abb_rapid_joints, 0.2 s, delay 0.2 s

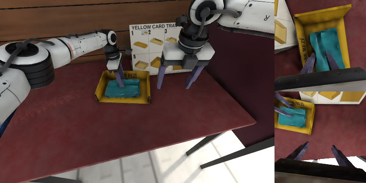R joints 106 37 -94 105 -81 90 -112, 458 -142 182, 10 0 -99, 0 -100 0, 100. L joints 89 4 -109 33 114 -76 -68, 630 88 34, -1 -15 -99, -100 6 0, 45. Torso joints 328. Base. Head 0 49. Camera 148 0 494, 66 0 -75, 0 -100 0
T_ROB_R: MoveAbsJ [106.4,36.9,-94.5,105.0,-81.5,89.7,-112.4], vmax, fine, tool0;
T_ROB_R: g_MoveTo 100.3;
T_ROB_L: MoveAbsJ [89.3,4.1,-109.5,32.8,114.3,-75.5,-68.1], vmax, fine, tool0;
T_ROB_L: g_MoveTo 44.9;
Set_torso [328.0];
Set_base [0.0,0.0,0.0];
Set_head [-0.1,48.7];

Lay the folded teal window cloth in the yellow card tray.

T_ROB_R: MoveAbsJ [106.5,36.9,-94.5,105.0,-81.5,89.7,-112.3], vmax, fine, tool0;
T_ROB_L: MoveAbsJ [95.0,6.7,-106.7,37.5,113.6,-80.3,-64.3], vmax, fine, tool0;
Set_head [-0.1,48.6];
